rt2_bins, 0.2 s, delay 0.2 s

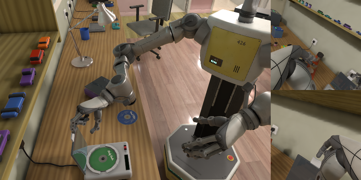R 812 -217 985, 54 11 -83, 81 -32 49, 37, tips 13 14 127, 16 88 129, 7 47 80, -11 43 71. L 627 122 1114, 29 -83 -48, -94 -34 4, 104, tips 9 10 133, 25 -112 135, 7 -113 135, -11 -113 131. Camera 1035 274 1600, -56 -54 -63, -70 71 1

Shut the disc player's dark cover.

0 122 133 112 127 128 127 160 128 128 128 128 128 128 128 128 128 128 128 128 128 128 128 128 128 128 0 128 128 128 128 128 128 128 128 128 128 128 128
